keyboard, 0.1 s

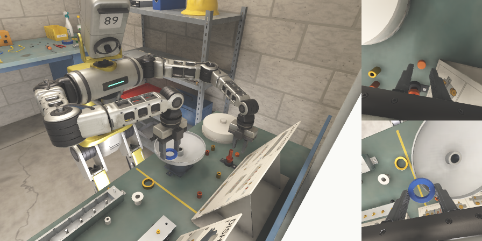R -16 506 582, 0 100 -1, 70 1 71, 53. L 288 621 755, 0 100 0, 77 0 -64, 34. Base. Camera 668, 2 54 84, 100 -4 0

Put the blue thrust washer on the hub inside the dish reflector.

R> d8 f6 w20 x10
